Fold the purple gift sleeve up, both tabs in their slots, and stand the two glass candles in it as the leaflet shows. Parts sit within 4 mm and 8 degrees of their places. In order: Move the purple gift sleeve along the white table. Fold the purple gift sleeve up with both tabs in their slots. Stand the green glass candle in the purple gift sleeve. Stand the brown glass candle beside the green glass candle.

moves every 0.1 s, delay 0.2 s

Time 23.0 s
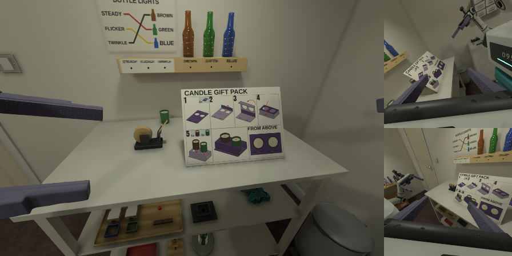C528 R573519301420534549559533574128e634562234 L467532294587528540533526409128e386579238

hold
R500498500 L500498500
R500494500e500494500 L500494500e500494500
R500488500e500487499 L500488500e500488499
R500482500e500482500 L500482500e500482500
R500477500e501478502 L500477500e500478502
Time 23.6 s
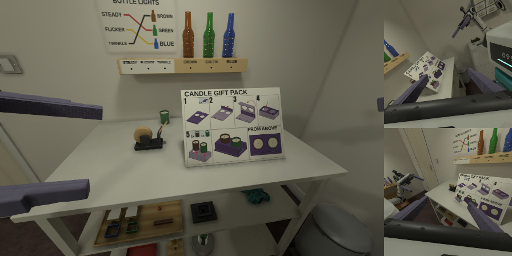C528 R573518301420534549559533574128e634563234 L467531294587528540533526409128e386579238

R500476500e501477503 L500476500e500476502
R500477500e500478501 L500477500e500477501
R500477500e500478500 L500477500e500477500
R500478500e500478499 L500478500e500478500
